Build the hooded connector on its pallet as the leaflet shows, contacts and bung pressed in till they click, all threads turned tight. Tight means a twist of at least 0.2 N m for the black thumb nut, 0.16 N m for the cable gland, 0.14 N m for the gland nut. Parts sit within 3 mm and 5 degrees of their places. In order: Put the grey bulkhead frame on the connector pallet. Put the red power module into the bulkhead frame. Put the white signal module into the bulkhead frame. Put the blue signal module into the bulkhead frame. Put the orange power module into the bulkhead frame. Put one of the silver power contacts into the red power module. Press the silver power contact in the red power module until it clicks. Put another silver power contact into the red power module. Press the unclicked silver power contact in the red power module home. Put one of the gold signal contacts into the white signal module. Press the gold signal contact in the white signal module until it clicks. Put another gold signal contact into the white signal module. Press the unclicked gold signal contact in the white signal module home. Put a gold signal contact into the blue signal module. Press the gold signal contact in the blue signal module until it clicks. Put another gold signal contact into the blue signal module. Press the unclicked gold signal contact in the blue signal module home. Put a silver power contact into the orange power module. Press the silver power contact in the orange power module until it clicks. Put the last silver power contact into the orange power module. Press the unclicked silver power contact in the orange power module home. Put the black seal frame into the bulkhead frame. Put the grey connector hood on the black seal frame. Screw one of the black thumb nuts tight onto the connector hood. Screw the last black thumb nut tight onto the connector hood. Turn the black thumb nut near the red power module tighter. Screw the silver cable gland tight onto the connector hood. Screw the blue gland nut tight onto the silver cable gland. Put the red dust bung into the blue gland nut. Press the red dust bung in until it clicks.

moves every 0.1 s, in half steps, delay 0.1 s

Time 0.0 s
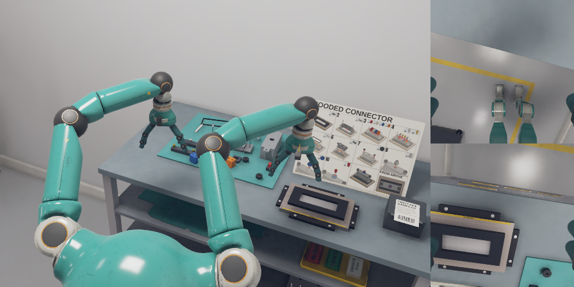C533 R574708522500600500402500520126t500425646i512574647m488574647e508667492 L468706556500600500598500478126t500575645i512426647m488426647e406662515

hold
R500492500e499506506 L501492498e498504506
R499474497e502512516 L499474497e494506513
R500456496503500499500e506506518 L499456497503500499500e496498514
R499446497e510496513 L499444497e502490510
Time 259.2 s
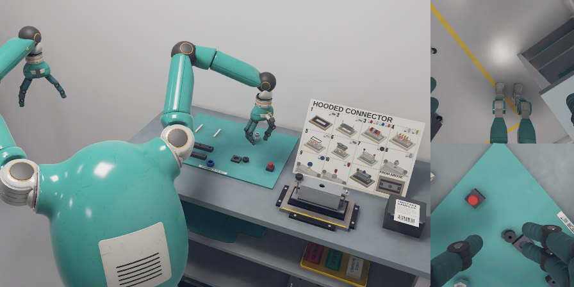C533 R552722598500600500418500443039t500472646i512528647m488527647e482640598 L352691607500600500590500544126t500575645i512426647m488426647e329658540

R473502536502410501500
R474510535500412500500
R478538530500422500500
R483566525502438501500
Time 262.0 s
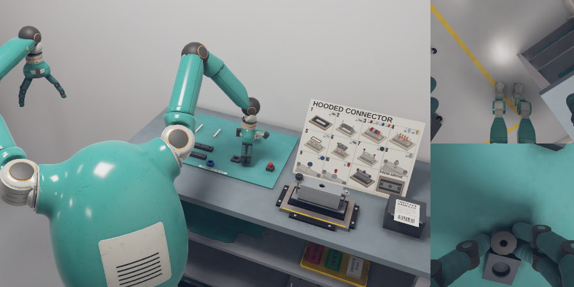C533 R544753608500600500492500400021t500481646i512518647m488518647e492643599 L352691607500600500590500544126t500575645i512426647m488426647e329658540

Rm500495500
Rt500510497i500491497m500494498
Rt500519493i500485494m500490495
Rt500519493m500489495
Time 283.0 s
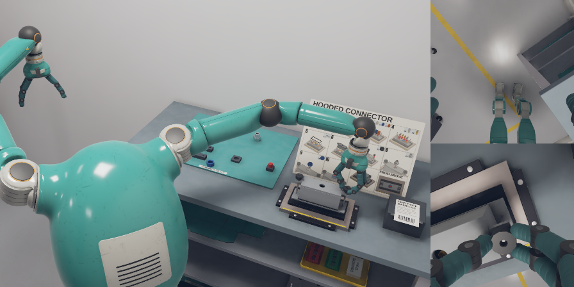C533 R624729535500600500571500430017t500482645i512516646m488516646e555675561 L352691607500600500590500544126t500575645i512426647m488426647e329658540

R502500501500608500500
R502500501498612499500i500487495
R502500501498612499500t500520491i500485494m500483493
R502500501498614499500t500519492i500486495m500484494
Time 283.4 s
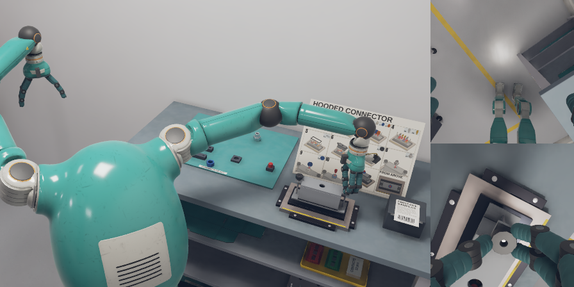C533 R625729535500600500500500400017t500483645i512516646m488516647e555675561 L352691607500600500590500544126t500575645i512426647m488426647e329658540

R502500501500612500500t500521490i500484494m500482493
R502500501500612500500t500524489i500482493m500480492
R503500499498612499500t500525488i500481492m500479491
R503500499498612499500
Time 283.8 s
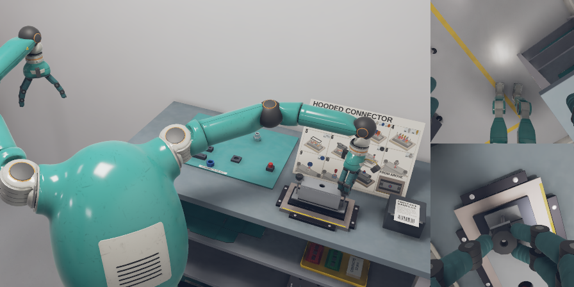C533 R625729535500600500426500432016t500483645i512516646m488516646e555675560 L352691607500600500590500544126t500575645i512426647m488426647e329658540

R501500498498612499500
R501500498498612499500
R501500498498614499500
R501500498500614500500
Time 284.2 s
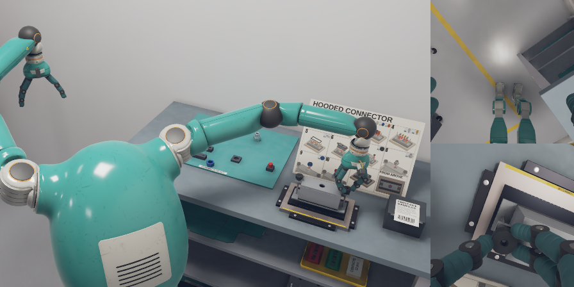C533 R625729535500600500400500508016t500483645i512516646m488516646e555676560 L352691607500600500590500544126t500575645i512426647m488426647e329658540

R501500498500614500500
R501500498498612499500
R500500500498612499500t500522490i500483493m500481493
R500500500498612499500t500524488i500481492m500479491
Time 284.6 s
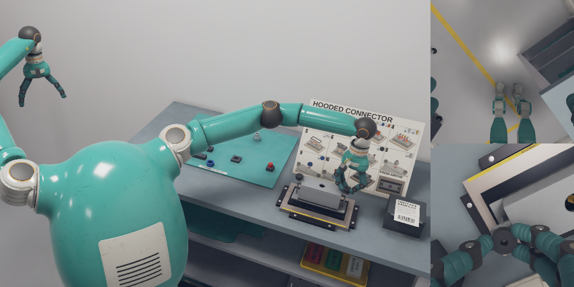C533 R625729534500600500439500579016t500483645i512517646m488516646e556676560 L352691607500600500590500544126t500575645i512426647m488426647e329658540

R500500500498612499500
R500500500498614499500
R500500500498614499500
R500500500500612500500
